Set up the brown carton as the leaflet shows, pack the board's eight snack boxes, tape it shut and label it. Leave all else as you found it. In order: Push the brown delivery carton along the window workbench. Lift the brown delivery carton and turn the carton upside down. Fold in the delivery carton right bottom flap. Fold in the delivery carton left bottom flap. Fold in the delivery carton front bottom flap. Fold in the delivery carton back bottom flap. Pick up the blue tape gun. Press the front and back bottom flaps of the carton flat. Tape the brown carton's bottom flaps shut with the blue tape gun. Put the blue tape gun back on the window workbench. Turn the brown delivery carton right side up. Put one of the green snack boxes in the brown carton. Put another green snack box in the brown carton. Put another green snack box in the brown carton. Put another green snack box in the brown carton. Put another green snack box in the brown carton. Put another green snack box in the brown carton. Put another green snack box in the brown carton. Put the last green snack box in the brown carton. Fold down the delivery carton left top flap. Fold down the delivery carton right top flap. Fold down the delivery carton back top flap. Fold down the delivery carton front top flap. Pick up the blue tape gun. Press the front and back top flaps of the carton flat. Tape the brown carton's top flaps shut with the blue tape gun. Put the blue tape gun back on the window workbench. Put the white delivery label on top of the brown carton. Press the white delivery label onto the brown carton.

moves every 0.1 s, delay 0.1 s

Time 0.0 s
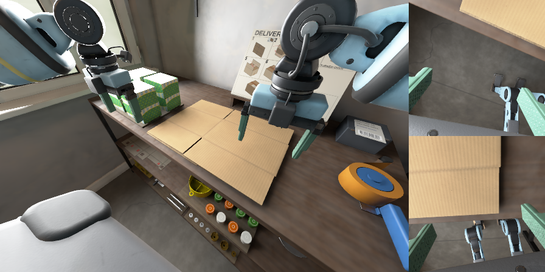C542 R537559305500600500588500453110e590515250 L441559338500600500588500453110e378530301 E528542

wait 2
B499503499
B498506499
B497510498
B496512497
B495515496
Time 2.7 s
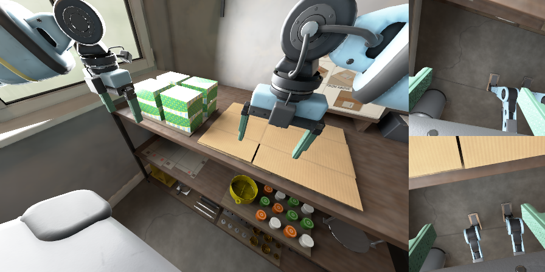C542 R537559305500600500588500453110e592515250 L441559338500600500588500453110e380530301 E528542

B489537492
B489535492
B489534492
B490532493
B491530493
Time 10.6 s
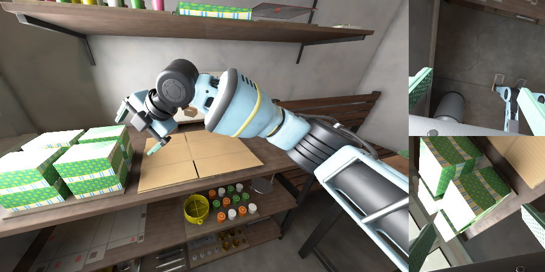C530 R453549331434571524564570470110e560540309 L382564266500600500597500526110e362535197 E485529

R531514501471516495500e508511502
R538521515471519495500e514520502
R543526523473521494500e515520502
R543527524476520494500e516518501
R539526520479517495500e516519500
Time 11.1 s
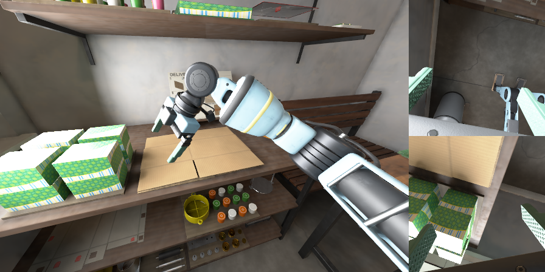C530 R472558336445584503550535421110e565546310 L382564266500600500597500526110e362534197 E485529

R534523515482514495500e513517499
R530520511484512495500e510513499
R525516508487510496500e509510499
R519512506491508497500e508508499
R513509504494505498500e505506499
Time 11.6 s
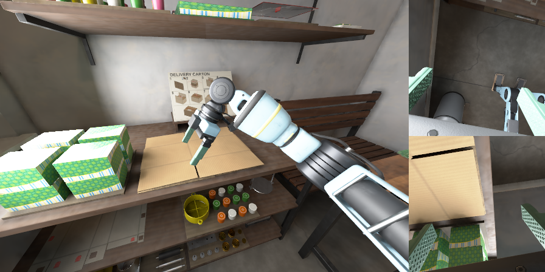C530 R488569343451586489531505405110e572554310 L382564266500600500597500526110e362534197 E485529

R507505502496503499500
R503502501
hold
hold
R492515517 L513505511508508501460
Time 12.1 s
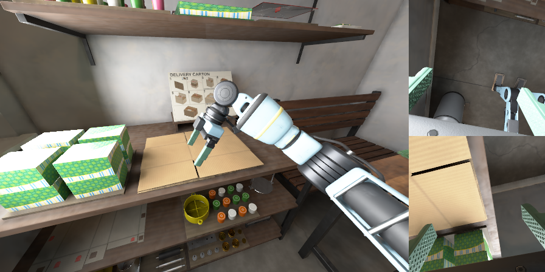C530 R491571343452586486527500404110e574556309 L382564266500600500597500526110e362534197 E485529

R484529534 L525509523516515502460e499508502
R480534538 L528510526517517502460e498512503
R481530536 L527509524517516501460
R487521525 L528508524518516501460
R494509512 L530509526519517502460
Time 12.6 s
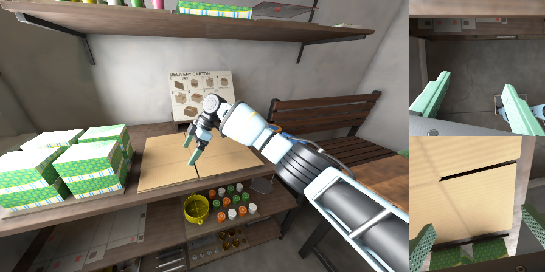C530 R483584359452586485527499404110e559556309 L395568277501597526600499500060e361538198 E485529

L532510527519519502471
L533509527519519502500
L533509527520519502500
L534508527520519502500
L534508526520519501500e501504506
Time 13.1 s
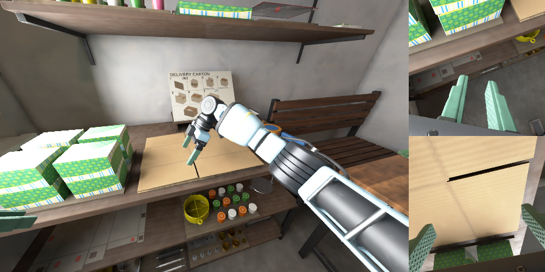C530 R482585361452586486527500404110e555555309 L412573292511582556594509468024e361541200 E485529

L535508525520519501500
L534507525520518502500
L534508525520518502500
L535508524520519502500
L535508523519519502500
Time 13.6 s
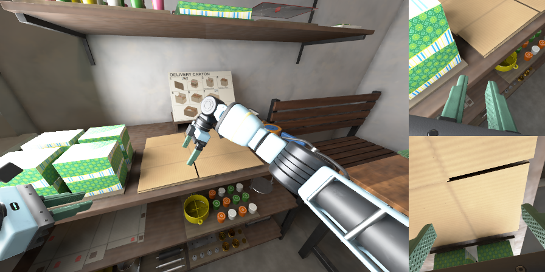C530 R482586361452587486527500404110e555555309 L430577305531559574579528445024e361544206 E485529

L535508523520519502500
L536509522520518503500e506516526
L539511518521516505500
L543513514521514507500
L547518508522511509500
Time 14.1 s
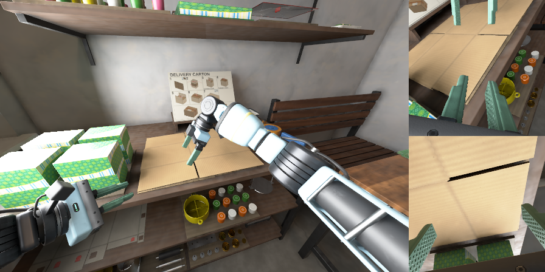C530 R482586361452587486527500404110e555555309 L450582316553534578556555438024e364553220 E485529

L550520503522507512500
L550522496522501514500
L551522490521496515500e534558523
L549523485520492516500e540555521
L547522482519490516500e547554518
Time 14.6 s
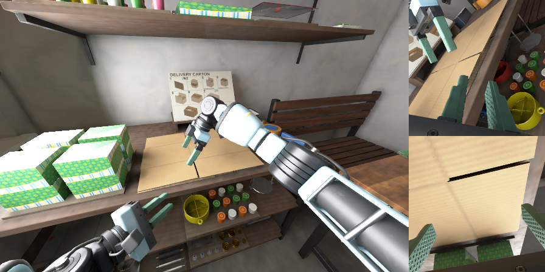C530 R482586361452587486527500404110e555555309 L477593315551516584534586463024e377581233 E485529

L547522480518489516500e553553514
L546522480518488516500e558549511
L546521480518488516500e561543506
L546522479518488516500e562537502
L535515483514491512500
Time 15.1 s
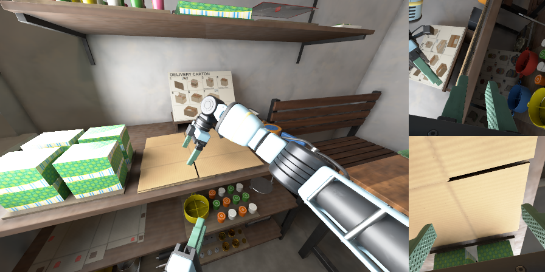C530 R482585361452587486527500404110e555555309 L502605304530498595510600499024e406607240 E485529

L516506492
hold
hold
hold
hold
Re497507498
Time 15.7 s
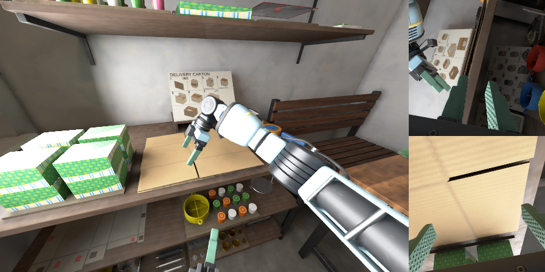C530 R482586361452586486527500404110e555555309 L508608301525491597502600508024e418614240 E485529

Re494510498
Re492510498
Re492510497
Re491510497
R499501499e491510497
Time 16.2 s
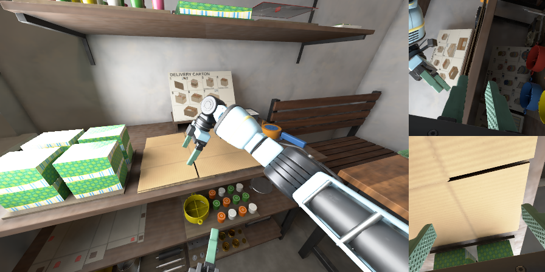C530 R482585361452586486527500404110e552559308 L508608301525491597502600508024e418614240 E485529

Re491508497
hold
R500500500501500499500
hold
R501500500500500500500
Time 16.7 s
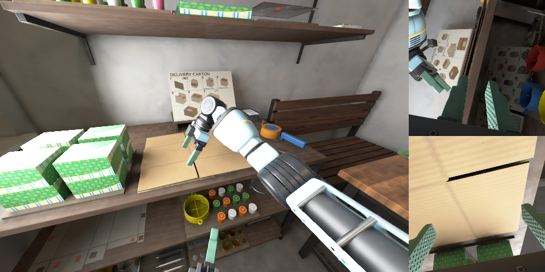C530 R482586361452587487527500404110e549563307 L508608301525491597502600508024e418614240 E485529

hold
R500503500
R500519500
R501534501
R501533501
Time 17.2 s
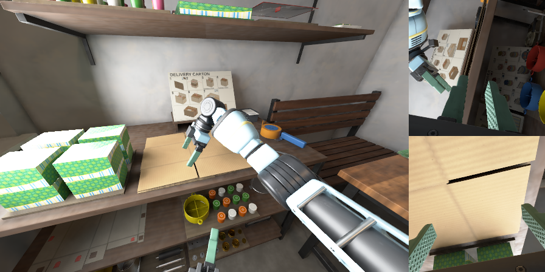C530 R482589361452587487527500404110e549565307 L508608301525491597502600508024e418614240 E485529

R501521500
R500509500
hold
hold
R504505488 L505501503500500500503
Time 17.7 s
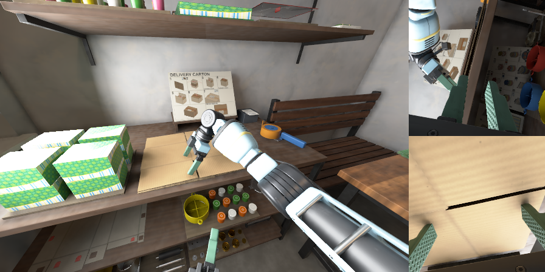C530 R482597362451586487527501404109e550569306 L508608301525491596502600508024e418614240 E485529

R507505475 L510500504
R509506468 L512500505
R509505468 L511500505
R508505469
R508505469 L502500501
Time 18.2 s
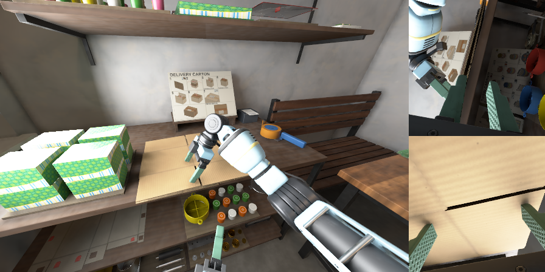C530 R486597350451586487526501403109e558581303 L513608303525491597502600508027e423614241 E485529

R509505468e524515493
R509505468e526511494
R509506468e522513493
R508506469500499499500
R505507479503499500500
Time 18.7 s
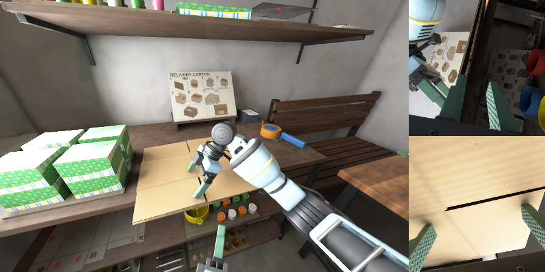C530 R490598334451586488526501403110e569589300 L513608303525491596502600508027e423615242 E485529

R502509491505499501500
R501510498506500501500
R500510499507500501500
R500509499
hold
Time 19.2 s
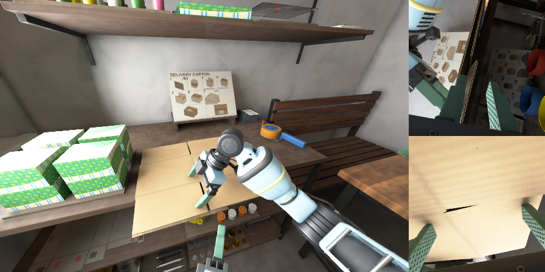C530 R492599329448586498526513404110e575594297 L513608303525491596502600508027e423615242 E485529

hold
R500508499499500499500
L500501502
L501501511
L501501520e503493510
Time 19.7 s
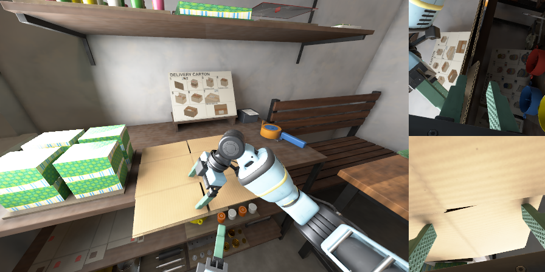C530 R492599329448585499526515405110e576594296 L513608304525491596502600508027e423615242 E485529

L500500523
L498500521
L497500520
L497500519
L498500519
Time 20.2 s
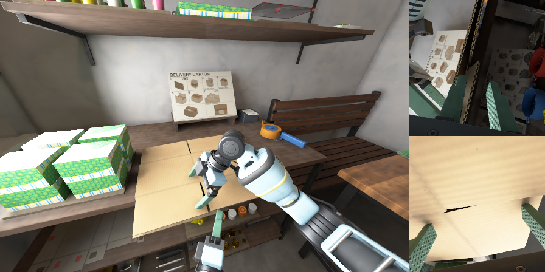C530 R492599329448585499526515405110e576594296 L513608315525491596502600509027e424611246 E485529

L498500519
L499499519e501493509
L499499517e501492509
L499500511
hold
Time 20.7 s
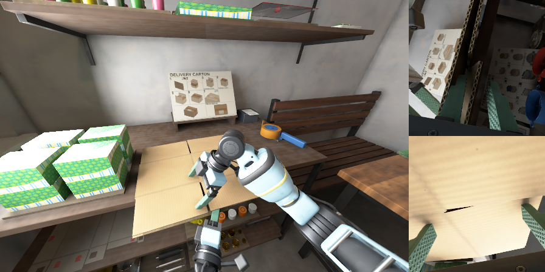C530 R492599329448585499526515405110e576594296 L512608324525491596502600509027e425608250 E485529

hold
hold
L500500501500500500473
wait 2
L500504500
hold
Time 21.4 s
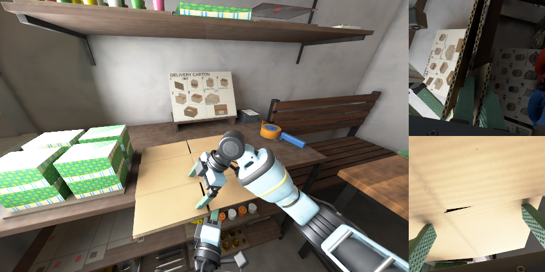C530 R492599329448585500526516405110e576594296 L512606325525489596502599511006e425608251 E485529

hold
L500506501
L500502501
L500500501
L500500501
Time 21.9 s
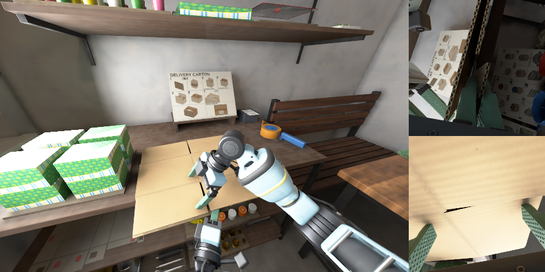C530 R492599329448585499526515405110e576594296 L512606324525488596501599512004e425608251 E485529

hold
hold
hold
hold
R506487500502500500460
R514468499505500502460 L500501501
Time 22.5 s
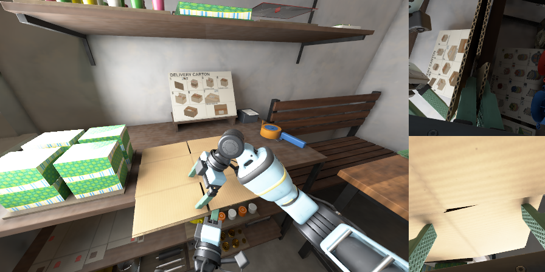C530 R492599329448585498526513404110e575594296 L512605324524489596501599511004e425608251 E485529

R530466500510500506460 L500500501495500500500
R544481500513500509460 L500499501494500500500
R551493500514500510460 L500498501494500500500
R553498500515500510460 L500498500494500500500
R553500500515500511460
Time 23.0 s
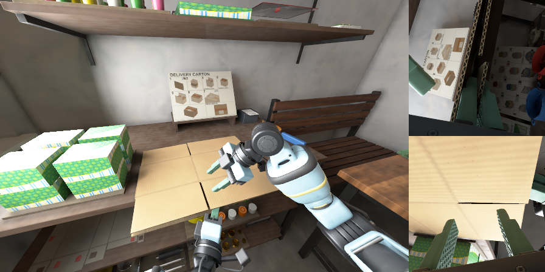C530 R509587329439578513523533408044e593595291 L512604324524496597500600504003e424606252 E485529

R553500499515500511470
R554499499515501511500
R553499500515501511500
R553500499515500511500e525515441
R553500499515500511500e510521444
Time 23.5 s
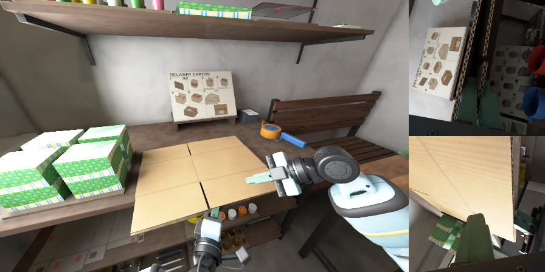C530 R538586328425557533512561422000e620600263 L512603324524499597500600501003e424606252 E485529

R554501500514501510500e498523450
R554503501513501510500
R552510504511500509500
R550519507509500507500
R545527512506500504500
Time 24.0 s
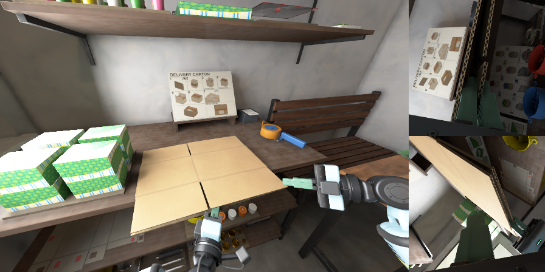C530 R567588328417532546499581441000e620611238 L512603324524499597500600501003e424606252 E485529

R540534515503500502500
R531537520
R519536523
R491525526499500500500
R466511526
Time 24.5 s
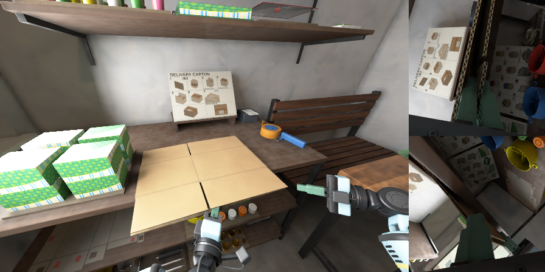C530 R586604337416526547495584446000e617613239 L512603324524499597500600501003e424606252 E485529

R457503524e483507521
R460500521
R464499519
R469498517
R481499510
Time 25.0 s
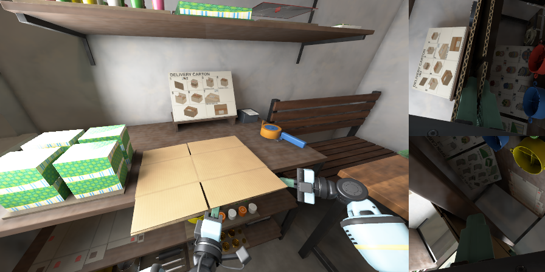C530 R567607349416526547496584446000e610616250 L512603324524499597500600501003e424606252 E485529

hold
hold
R500500500
R500497500
R500486500
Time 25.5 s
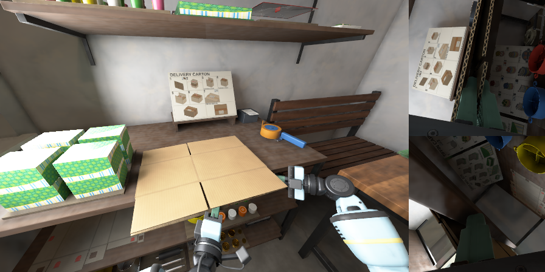C530 R563607352416526547495584446000e608616252 L512603324524499597500600501003e424606252 E485529

R499472500
R497462500
R494457499
R490455497 L501501501
R487452496 L503502501498501500500
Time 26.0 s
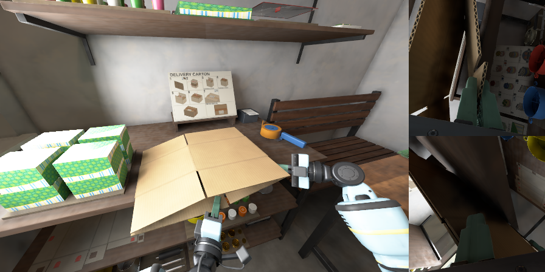C530 R561589351416526547495584446000e612612256 L512603324524498597500600502003e424606252 E485529

R488451496 L512502503
R492451497e505482522 L524502506
R496454498 L537502510e535497511
R498458499 L546502513e544495512
R493465498 L550502513e549493510
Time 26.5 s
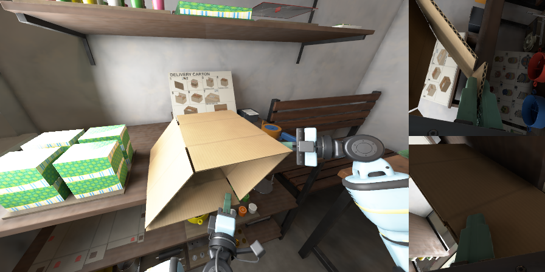C530 R556564350416527547496584445000e615602267 L524603328524499597500600501003e433606254 E485529

R485472496 L548502512e548492507
R471482492 L536501509
R458492489 L523501505
R452501487 L511501502
R452508486
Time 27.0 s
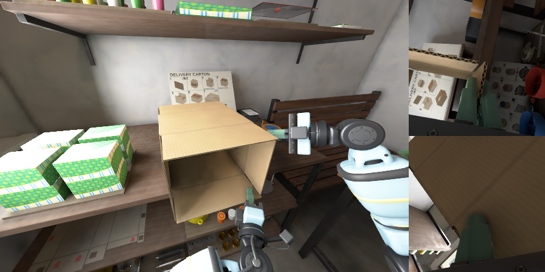C530 R542554346416527547496584446000e614597275 L541603333523499597500600501003e454603257 E485529

R454514487
R458517488 L503501500
R474512493
R494503498
R517493505
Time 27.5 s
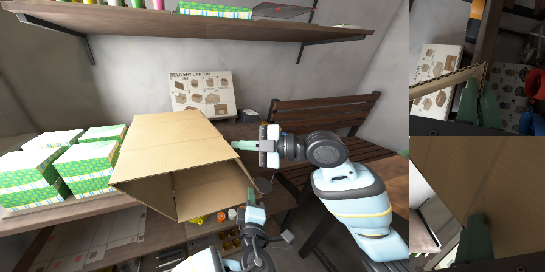C530 R523560340416526547495584446000e606602277 L542603333523499597500600501003e455602257 E485529

R535486511e514490498
R545486513e517489496
R547490513e518491494
R546495514
R546499514
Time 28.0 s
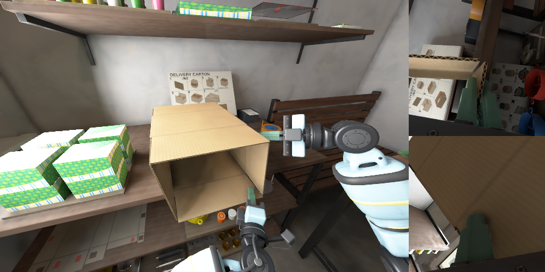C530 R543554346416526547495584446000e613598275 L542603333524499597500600501003e455602257 E485529

R546505514
R546511513
R544516513
R542521513
R540526512
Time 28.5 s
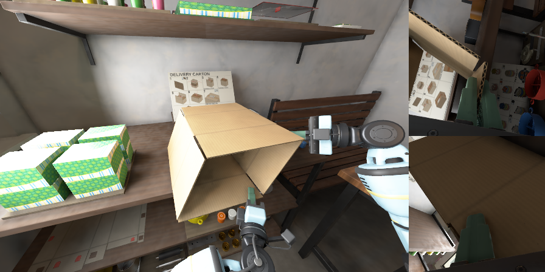C530 R567559353416526547495584446000e619596270 L542603333524499597500600501003e455602257 E485529

R535527510
R521518506
R507506503
hold
R500500500
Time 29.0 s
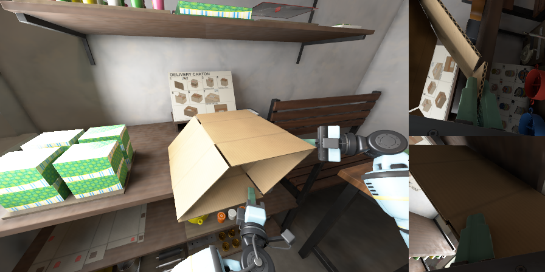C530 R579568356416526547495584446000e621597267 L542603333524499597500600501003e455602257 E485529

L501502500499501500511
hold
L500500500
hold
L497500499
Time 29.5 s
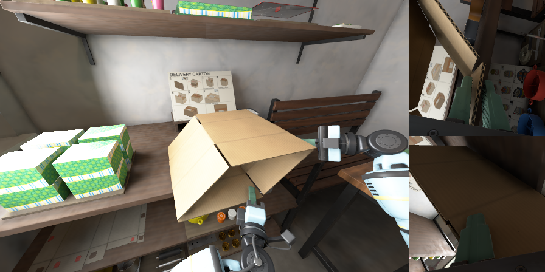C530 R579568356416526547495584446000e621597267 L542603333525500597500600500014e455602257 E485529

L482500495500502500500
L466500490500505500500e455504499
L456500488500506500500e444502497
L455500487501506500500e442500494
L455500487501507500500e443498491
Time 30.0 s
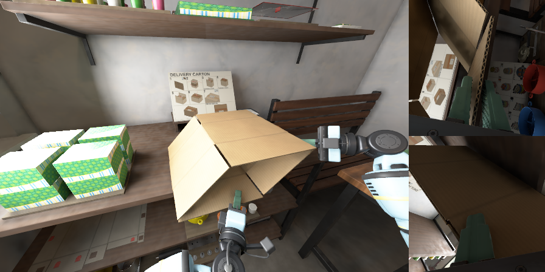C530 R579568356416526547495584446000e621597267 L528604328531501595500600500014e439604257 E485529

L455499487500507500500e444495488
L454499487500506500500e445492485
L458499488500506500500e451490483
L474500492e469493488
hold
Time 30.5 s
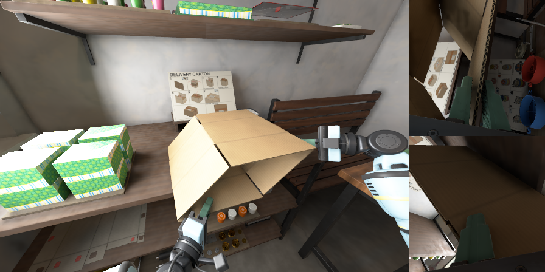C530 R579568356416526547495584446000e621597267 L504603322542501591500600499014e410601250 E485529

L500500500
L500500501
hold
hold
L501500500500500500486
hold
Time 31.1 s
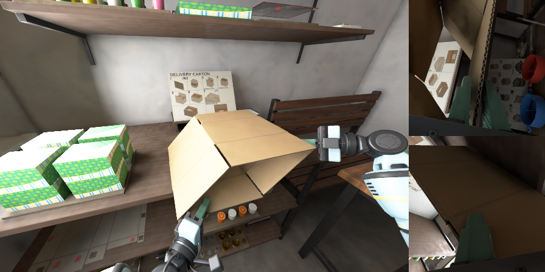C530 R579568356416526547495584446000e621597267 L504603321542500591500600500014e407600249 E485529

L500500500
hold
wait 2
R484498498493502502500e497502502
R469497494486504503500e496501504
R464498491483504504500e498500503
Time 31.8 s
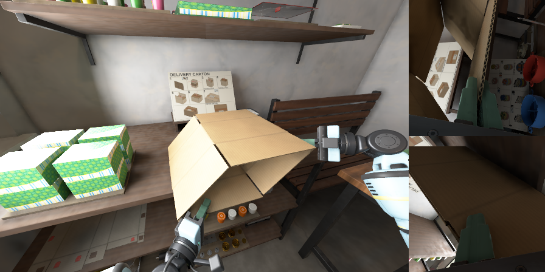C530 R577567356416527547494582443000e620597267 L504603321542500591500600500003e407600249 E485529

R467501490483505504500
R470504489483506503500
R472506488483506503500
R474509489484505504500
R476511490484505504500
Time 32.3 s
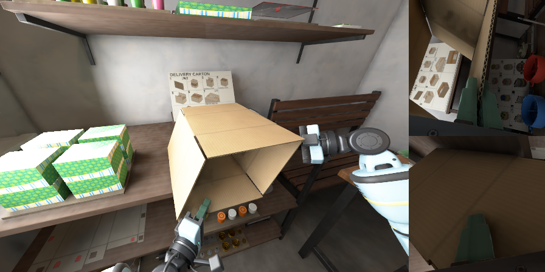C530 R560568350419537546482559421000e620597268 L504603321542500591500600501003e407600249 E485529

R480516488485505503500
R486520486489504502500
R493526483494502501500
R498530481
R500531480
